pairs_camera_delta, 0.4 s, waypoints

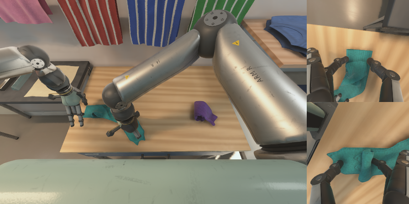R -110 140 587, -3 50 86, -68 -64 35, 69, tips 0 -46 145, 23 100 132, 0 41 146, -23 99 132. L -376 34 624, 0 55 83, -4 -83 55, 45, tips 0 32 145, 23 -98 133, 0 -31 147, -23 -99 132. Base. Head 0 57. Camera 1390, 0 -54 -84

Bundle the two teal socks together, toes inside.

R: position x=-4 y=-3 z=+4 rotation rx=+0.6 ry=-0.3 rz=+0.7 grip=-9 thumb thumb_x=+0 thumb_y=+5 thumb_z=+0 index index_x=+0 index_y=+2 index_z=-2 middle middle_x=+0 middle_y=-5 middle_z=+0 ring ring_x=+0 ring_y=+4 ring_z=-3 | L: position x=-1 y=+0 z=+0 rotation rx=+0.0 ry=+0.2 rz=+0.4 grip=+1 thumb thumb_x=+0 thumb_y=+0 thumb_z=+0 index index_x=+0 index_y=-5 index_z=-5 middle middle_x=+0 middle_y=+0 middle_z=+0 ring ring_x=+0 ring_y=-4 ring_z=-3 | head pan=+0.0 tilt=-0.1
